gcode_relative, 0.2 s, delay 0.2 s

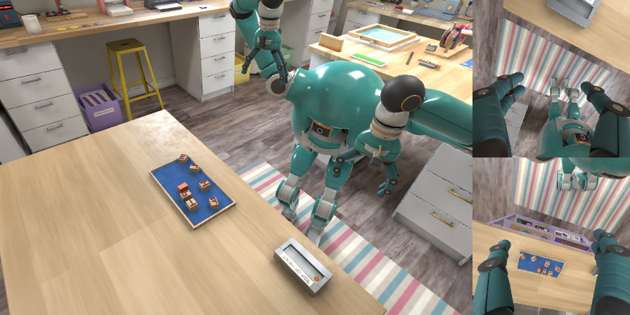R 292 -230 303, 0 0 -100, 0 100 0, 126, tips 0 -75 146, 12 74 147, -12 74 147. L 533 156 216, 0 0 -100, 0 -100 0, 90, tips 0 57 146, 12 -51 147, -12 -51 147. Base. Camera 1089 108 686, -66 -36 -66, -50 87 3

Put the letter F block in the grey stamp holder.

T2 G91 G1 X0.0 Y0.0 Z0.0 A0.0 B0.0 C0.0 S61.5
T2 M100 (thumb) 0.0 -5.2 0.0
T2 M100 (index) 0.0 7.2 0.0
T2 M100 (middle) 0.0 7.2 0.0
M100 (base) 1.2 -1.6 -0.4
